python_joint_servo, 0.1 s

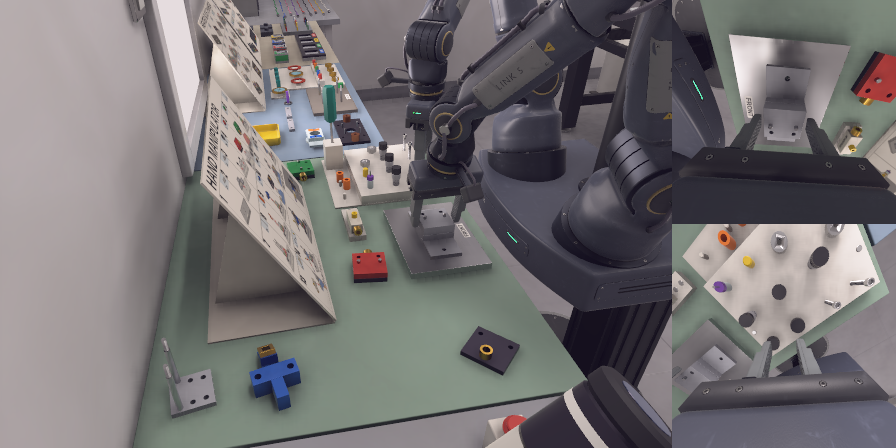R joints -5 11 17 133 -29 49 -103, 293 -148 863, 0 0 -100, -54 -84 0, 35. L joints -8 25 17 127 -22 33 -48, 328 52 836, 0 -26 -97, 100 0 0, 64. Torso joints 429. Base. Camera 587 753 1323, -10 -82 -56, -99 14 -4
right.servo_j([-0.093, 0.194, 0.291, 2.317, -0.514, 0.848, -1.805])
right.gripper.move(0.035)
left.servo_j([-0.136, 0.432, 0.295, 2.221, -0.379, 0.571, -0.835])
left.gripper.move(0.064)
torso.move(0.429)
base.move(0.000, 0.000, 0.000)

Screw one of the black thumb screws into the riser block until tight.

right.servo_j([-0.118, 0.285, 0.328, 2.321, -0.583, 0.798, -1.934])
left.servo_j([-0.062, 0.349, 0.329, 2.173, -0.329, 0.701, -0.940])
